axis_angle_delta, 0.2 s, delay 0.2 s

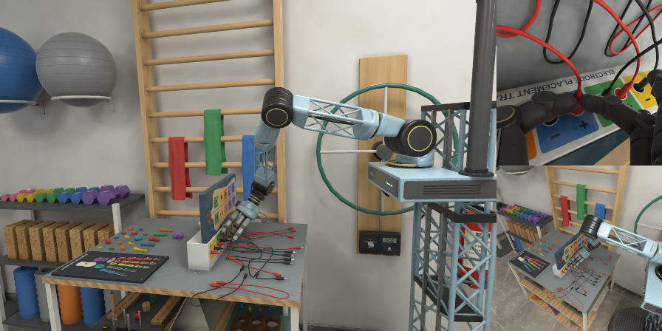R 765 -143 869, 53 36 -77, -2 91 41, 4, tips 0 -16 159, 30 93 177, 0 11 162, -30 93 177. Camera 542 1211 1394, 10 -98 -15, -99 -10 -4

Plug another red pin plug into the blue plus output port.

position: 0.4 0.1 -0.1; rotation: 0.64 -0.76 -0.11 0.4; gripper: 0.0; thumb: 0.0 1.0 -0.6; index: 0.0 0.0 0.0; middle: 0.0 -1.4 -0.8; ring: 0.0 0.1 0.0
